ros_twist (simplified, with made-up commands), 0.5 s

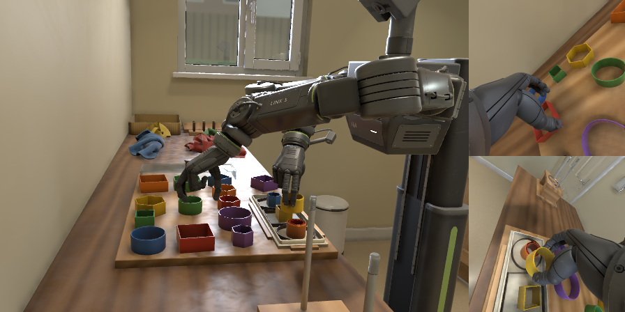R 379 185 98, -1 -1 -100, 49 87 -1, 46, tips 13 9 105, 20 68 105, 5 68 105, -8 35 47, -18 35 43. L 589 182 104, 0 -1 -100, -100 0 0, 56, tips 12 -5 104, 20 -74 105, 6 -73 105, -8 -34 55, -18 -32 50. Base. Camera 653 1009 388, -16 -96 -22, -99 15 4

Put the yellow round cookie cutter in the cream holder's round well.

right_twist: {linear: {x: 0.000, y: 0.038, z: -0.009}, angular: {x: 0.00, y: 0.00, z: 0.00}}
right_gripper: {position: 0.031}
right_thumb: {thumb_x: 0.000, thumb_y: 0.000, thumb_z: 0.000}
right_index: {index_x: 0.000, index_y: 0.000, index_z: 0.000}
right_middle: {middle_x: 0.000, middle_y: 0.000, middle_z: 0.000}
right_ring: {ring_x: 0.000, ring_y: 0.000, ring_z: 0.000}
right_little: {little_x: 0.000, little_y: 0.000, little_z: 0.000}
left_twist: {linear: {x: 0.001, y: -0.001, z: 0.000}, angular: {x: 0.00, y: 0.01, z: 0.00}}
left_gripper: {position: 0.056}
left_thumb: {thumb_x: 0.000, thumb_y: 0.000, thumb_z: 0.000}
left_index: {index_x: 0.000, index_y: 0.000, index_z: 0.000}
left_middle: {middle_x: 0.000, middle_y: 0.000, middle_z: 0.000}
left_ring: {ring_x: 0.000, ring_y: 0.000, ring_z: 0.000}
left_little: {little_x: 0.000, little_y: 0.000, little_z: 0.000}
cmd_vel: {linear: {x: 0.000, y: 0.000}, angular: {z: 0.000}}
